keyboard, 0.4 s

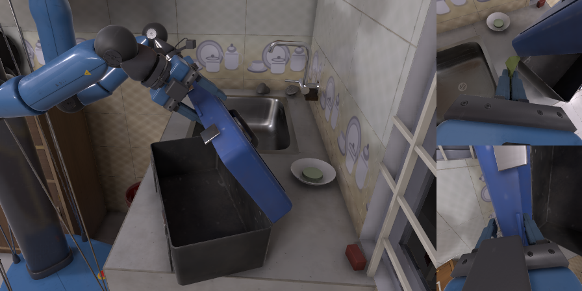R -17 307 661, 75 63 21, -61 78 -17, 58. L -57 408 944, 58 74 -34, -59 10 -80, 8. Camera 616, 0 52 85, 100 0 0

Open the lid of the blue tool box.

R> d66 r5 w18 k1 j5 L> a32 f5 s70 i4 e12 j7 x2
